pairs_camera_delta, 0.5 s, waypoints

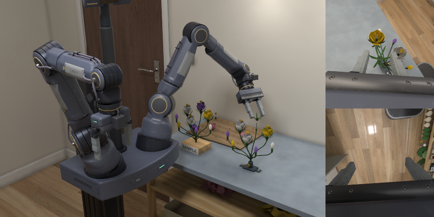R -147 119 1255, 4 93 36, 67 -29 68, 110. L 420 27 1877, 26 89 -38, -95 16 -28, 45. Base. Camera 973, -4 -93 -36

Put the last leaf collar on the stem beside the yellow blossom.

L: position x=+0 y=+9 z=+3 rotation rx=+0.3 ry=-0.1 rz=+0.3 grip=-1 | base forward=+0 left=+0 turn_left=+0.0
